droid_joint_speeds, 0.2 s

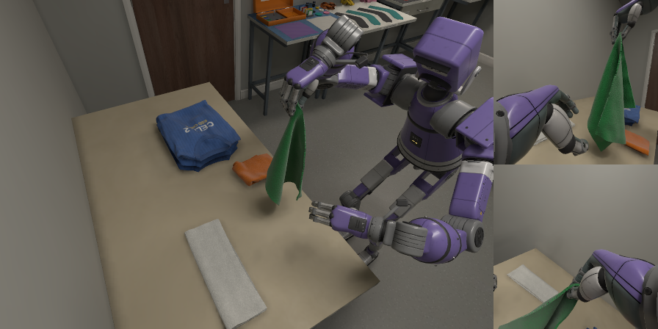R joints 131 14 -45 73 44 -99 34, 647 -66 1248, 25 2 -97, 96 9 25, 0, tips 19 37 126, 19 53 126, 4 48 126, -12 47 122. L joints 79 33 -18 82 93 -64 -2, 629 121 1019, -1 -77 -64, -84 36 -41, 53, tips 15 -13 124, 21 -81 126, 4 -81 126, -13 -81 122. Torso joints 361. Base. Camera 1061 418 1697, -34 -60 -73, -88 48 2

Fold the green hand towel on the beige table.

[0.00, 0.00, 0.00, 0.00, 0.00, 0.00, 0.00, 1.00, 0.000, 0.000, 0.000, 0.000, 0.000, 0.000, 0.000, 0.000, 0.000, 0.000, 0.000, 0.000, 0.04, -0.14, -0.08, -0.22, 0.03, -0.02, 0.41, 0.46, 0.001, -0.005, 0.000, 0.000, 0.000, 0.000, 0.000, 0.006, 0.000, 0.000, 0.000, 0.000, 0.000, 0.000, 0.000, 0.00]
